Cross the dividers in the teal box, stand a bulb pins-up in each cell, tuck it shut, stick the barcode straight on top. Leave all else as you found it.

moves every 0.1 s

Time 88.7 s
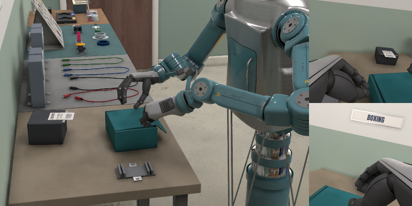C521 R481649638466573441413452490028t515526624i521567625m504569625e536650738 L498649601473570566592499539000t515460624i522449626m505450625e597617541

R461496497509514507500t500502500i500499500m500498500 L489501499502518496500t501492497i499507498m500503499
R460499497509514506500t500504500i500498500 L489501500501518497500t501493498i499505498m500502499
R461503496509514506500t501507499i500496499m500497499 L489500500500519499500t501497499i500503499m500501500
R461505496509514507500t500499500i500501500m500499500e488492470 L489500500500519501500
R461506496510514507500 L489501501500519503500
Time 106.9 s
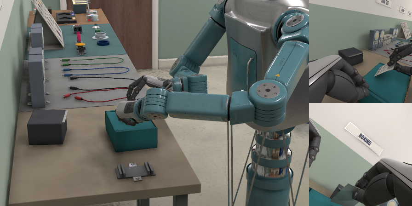C521 R485647634424562479437422500000t515541624i521551626m504554625e531647717 L488649602515571569596507472000t515459624i522449625m504451625e574614548

hold
hold
R501502500498500501500
R502503500497501502500 L500500501
R503506501494502504500 L498501506
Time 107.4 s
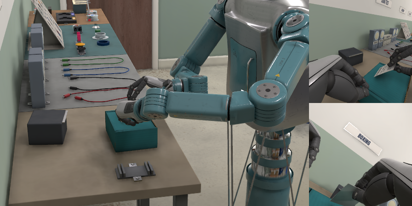C521 R485647634423560478438422502000t515541624i520551626m504554625e531647717 L488649602515571569596507472000t515459624i522449625m504451625e574614548

R504508501492504505500 L495501514
R504510501492504505500 L491502528
R504510501493503504500 L487503540
R503511502 L485504548
R504512502 L484505549500499500500e476502519
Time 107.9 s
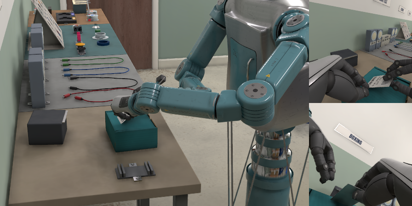C521 R487652634418552475444418515000t515541624i520551625m504554625e536650716 L483651618515571569596507472000t515459624i522449625m504451625e566617554

R504512501 L487507541e480502518
R503510500 L490509529e486504516
R502506500 L495512516e493506511
L498514506e498507506
L499512501e500506504
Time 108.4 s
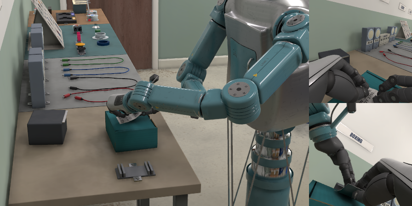C521 R488656635418552475444418515000t515541624i520551625m504554625e537651716 L478656631515571569596506473000t515459624i522449625m504451625e559619561

Rt501504498i500495498 L500508500e501504502
Rt500502500i500498500m500499500 Le501502501
Rt500499500i500501500m500501500 L501504499500500500500
Rt500499500i500502500m500502500
Rt500498500i500502500m500502500
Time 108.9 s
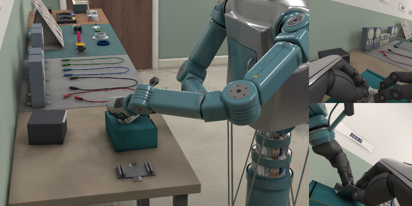C521 R488656635418552475444418515000t515540624i521552626m504555625e537651716 L478657631514570570596507473000t515459624i522449625m504452624e560620562

Rt500497500i500503500m500503500
Rt500493500i500507500m500506500
Rt501491500i500509500m500505500
Rt501490501i500507500
Rt502492501
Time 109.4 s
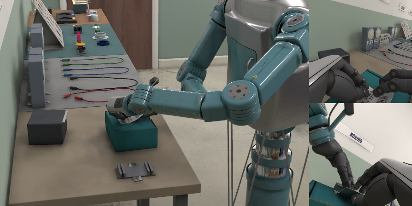C521 R488656635418552476444418515014t514532624i521561626m504561625e537651716 L478657631514570570596507473000t515459624i522449625m504452623e560620562

Rt502494501
Lt501497499i499503499
Rt502498500
Rt502499500
Rt502500500
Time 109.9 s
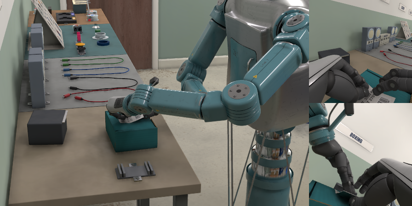C521 R488656635418552475444418515019t515528624i521562626m504561625e537651716 L478657631514571569596507473000t515459624i521449625m504452623e560620562

Lt500497499i500503499
R501500500t501501501
R502500500
R505499501t501502501
R507499502t501502500
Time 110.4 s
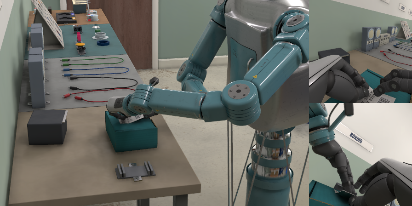C521 R489656635418552476444418515018t516529625i521562626m504561625e537651716 L478657631514570570596507473000t515459624i521449625m505453623e560620562

R511498503t500503499
R513498504
R512496506e501501505
R509495511
R505494515
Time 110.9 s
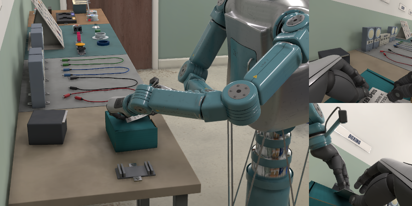C521 R495654638418552475444418515015t516531624i521562626m504561625e538652719 L478657631514571569596507473000t515459624i521449625m504452623e560620562

R502495514t499500500
R500496510
R499498505
hold
hold
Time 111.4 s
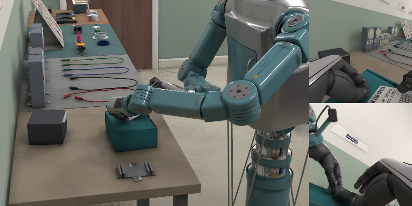C521 R495653642418552475444418515015t515531624i521562626m504561625e538652723 L478657631514571569596507473000t515459624i521449625m504452623e560620562

hold
Rt500505500i500494500m500496500 L500499500
L501495499
Rt500505500i500494500m500496500 L501491494
Rt500505500i500494500m500495500 L502489488
Rt500504500i500494500 L504490480
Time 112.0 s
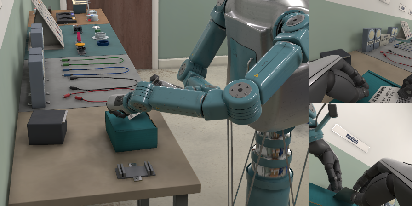C521 R495653642418552475444418515006t515536624i521556626m504558625e538652723 L478655630514571569596507473000t515459624i521449625m504451624e560618560

R500499500t500504500m500495500 L505491474
R500495500t500505500m500495500 L505492471
R498491499t500503499i500496499m501500500 L505493473
R493492494t500508497i500492497m501499499 L504494479500501500500
R488494489t501512495i499489496m501498498 L503496486
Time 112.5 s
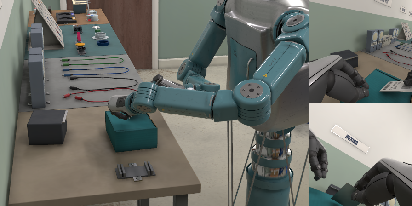C521 R494650641418552475444418515000t515539625i521551626m504554625e537652722 L481650616515571569596507473000t515459624i521449625m504451624e566617554

R484496486t501513495m500496498 L501498493
R482497484t501514495m500495498e491494485
R484500486e492494487 L500500500e499496499
R488499490e494496490
R494500495t502513495e498498495
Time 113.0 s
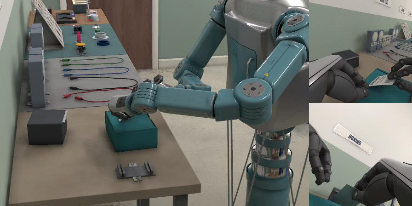C521 R486649635418552476444418515000t515540624i521550625m504553625e534649716 L481650614515571569596507472000t515459624i521449625m504451624e566615553

Re499499498
hold
hold
hold
R501501500501499500500
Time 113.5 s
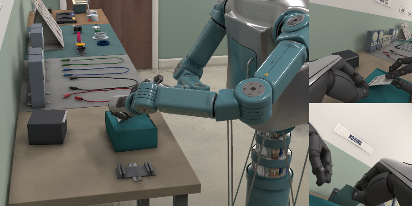C521 R485649634418552475444418515000t515540624i521550625m504553625e534649715 L481650614515571569596507472000t515459624i521449625m504451624e566615553

R502502501502497500500 L499500501i500502499
R503505502502496499500 L498501506
R504507502502496499500 L496502513
R504509501502497500500 L493503523t500498499
R504511501 L491504529
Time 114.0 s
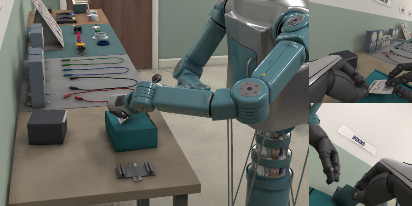C521 R487651634420553473443418509000t515540624i521550625m504553625e534649719 L480651619515571569596507472000t515459624i522449625m504451624e563616556

R503511501 L490505531
R503509501 L491507528
L495511518
R501502500 L498514508
L499513502t500497499
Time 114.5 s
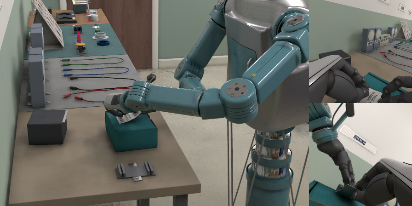C521 R488655635420553473443418508000t515540624i521550625m504553625e535650719 L476655631515571569596507472000t515459624i522449625m504451624e558619563

L499510501
L500507500
L501507499i499503499
L501507499
hold
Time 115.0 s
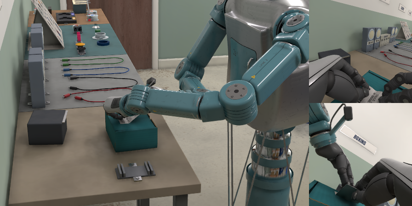C521 R488655635420553473443418508000t515540624i521550625m504553625e535650719 L476657631514570570596508472000t515459624i521449625m505452623e558620564

hold
Rt501507498i500496499m500498499
Rt501500500i500501500m500499500
Rt500499500m500501500
Rt500498500i500502501m500502500
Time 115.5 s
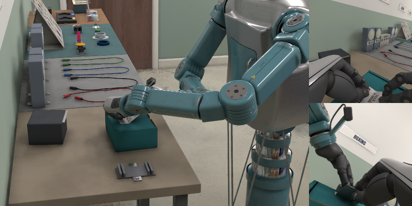C521 R488655635420553473443418508000t515538625i521549625m504553625e535650719 L476657631514570570596508472000t515459624i521449625m505452623e558620564

Rt500498500i500504501m500503500
Rt500498500i500505501m500504500
Rt500492500i500513500m500508500
Rt501491499i500512500m500506500
Rt501492499i500511500
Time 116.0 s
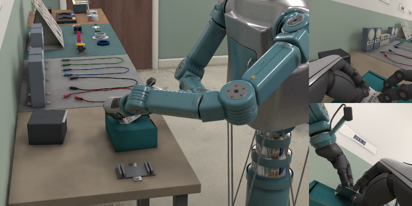C521 R488655635420553473443418508012t514532624i521557626m504560625e535650719 L476657631514570570596508472000t515459624i521449625m505452623e558620564

Rt502494499i500505499
Rt502497500m500501500
Ri501500500
Rt502500500
Rt502501500
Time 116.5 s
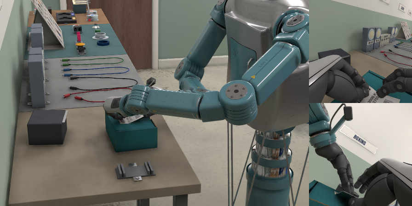C521 R488655635420553473443418508021t515526624i521562625m504562625e535650719 L476657631514570570596508472000t515459624i521449625m505453623e558620564

Rt501502500
R502500500t501503501
R503500500t501503501 Li500502499
R503500501
R504500501t501502500
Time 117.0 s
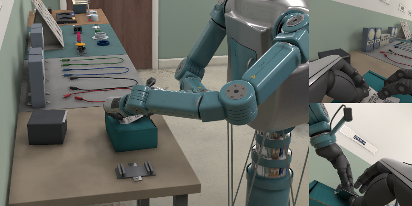C521 R489655635420553473443418508018t516529625i522562626m504562625e535650719 L476657631514570570596508472000t515459624i521449625m505453623e558620564

R505500501t500502500
R504500501
Rt499502500
hold
hold
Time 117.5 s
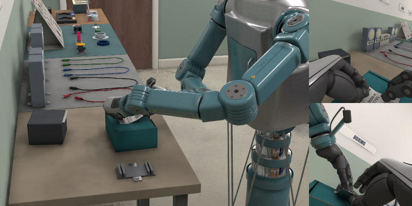C521 R491655635420553473443418508016t516531625i522562626m504562625e536651720 L476657631514570570596508472000t515459624i521449625m505453623e558620564

R503500501
R507500502
R510499503
R510499504
R507497508e499500507
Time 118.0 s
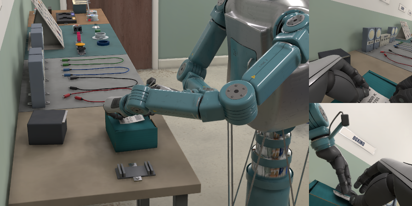C521 R494655637420553473443418508016t515532625i522562626m504562625e538652721 L476657631514570570596508472000t515459624i521449625m505453623e558620564

R504494514t500498500i500502500m500502500e496498513
R499492523t500492500i500508500m500508500e495497522 L502503499
R493491532500500498500t500488500i500512500m500512500e494495532 L503499499
R483491539498498494500e490489544 L507496501i500503499
R475490541497495490500e487481553 L512494503e506494490
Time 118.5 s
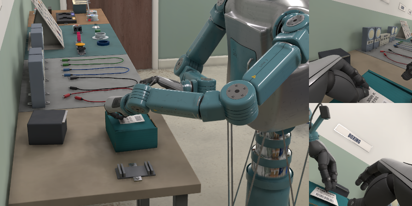C521 R492651650422556471440421508036t515522625i522572626m504572625e534649735 L477657631515571569596507472000t515459623i521449625m504451624e559620562

R471490541496493487500e486473557 L514496504e507495489
R470490540495492486500e487467556 L514500504
R471491537495493486500e490464552 L510505503
R474492533496494488500e494464545 L506508501
R481495523497495491500 L503508501
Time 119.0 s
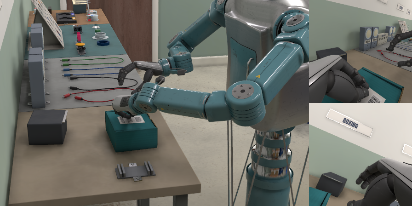C521 R478646670442569457422438505040t515520625i522574626m504574625e528632762 L483657633515571569596507472000t515459623i522449625m504451624e562619559

R488497514498497494500 L501507500
R494498507
L502506500
L503502500
L504498500
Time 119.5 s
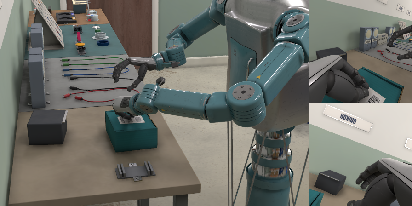C521 R475645673447571455419442504040t515520625i522574626m504574625e528628768 L483657633514571569596508472000t515459623i522449625m504451624e563619559

L507496502
L510494503
L513497504
L513501504
L509506502
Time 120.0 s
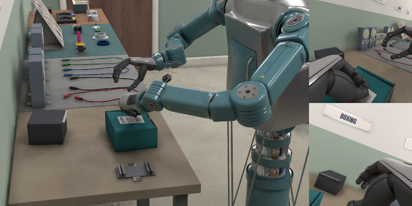C521 R475645673447571455419442504040t515520625i522574626m504574625e528628767 L488656634515571569596507472000t515459623i522449625m504451624e565618556

L504508501
L502508501
L501507501
L502507500
L502506500
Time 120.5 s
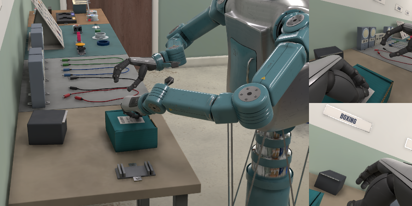C521 R475645673447571455419442504040t515520625i522574626m504574625e528628767 L489658635514570570596508473000t515459624i522449625m504452623e566620556

L502502500
L502495500
L502485497t501502500i500498500m500495501
L502476491t500510501i500489501m500489501
L505477477t500516501i500482501m500485501e510486485
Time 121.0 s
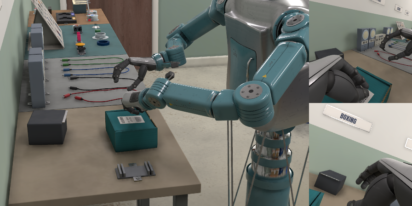C521 R475646673447571455419442504040t515520625i522574626m504574625e528628767 L490654634515571569596507472000t515460623i522448625m504449625e567617554

L508482464i500484500m500484501e517487481
L509484456t500509500m500489500
L510485455
R500500500 L510486459
L509489464
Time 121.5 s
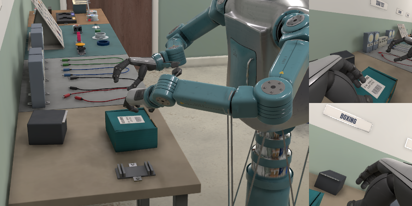C521 R475645673447571455419442504040t515520625i522574626m504574625e528628767 L495644612515571569596507472029t515475624i522431625m504431625e578611545

L506492474
L503495484
L501498493
hold
hold
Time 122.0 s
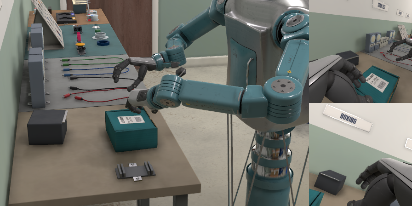C521 R475646673447571455419442504040t515520625i522574626m504574625e528628767 L497641604515571569596507472030t515475624i522431625m504431625e581610542

hold
hold
hold
hold
hold
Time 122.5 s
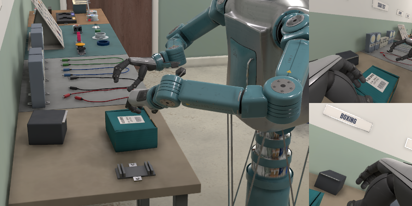C521 R475646673447571455419442504040t515520625i522574626m504574625e528628767 L497641604515571569596507472030t515475624i522431625m504431625e581610542

hold
hold
hold
hold
hold
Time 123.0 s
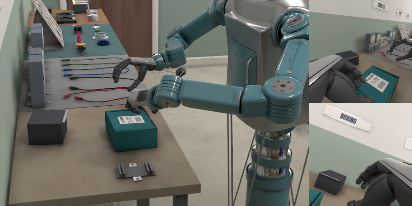C521 R475646673447571455419442504040t515520625i522574626m504574625e528628767 L497641604515571569596507472030t515475624i522431625m504431625e581610542

done
